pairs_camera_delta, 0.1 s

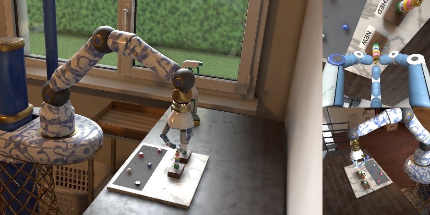R 58 144 1300, -6 92 38, 95 16 -26, 15, tips 0 -16 132, 13 8 132, -14 7 132. Base. Camera 731, 6 -92 -38

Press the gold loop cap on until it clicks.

position x=-1 y=+11 z=+5 grip=-8 thumb thumb_x=+0 thumb_y=+5 thumb_z=+0 index index_x=-4 index_y=-2 index_z=+0 middle middle_x=+4 middle_y=-2 middle_z=+0 | base forward=+0 left=+0 turn_left=+0.0
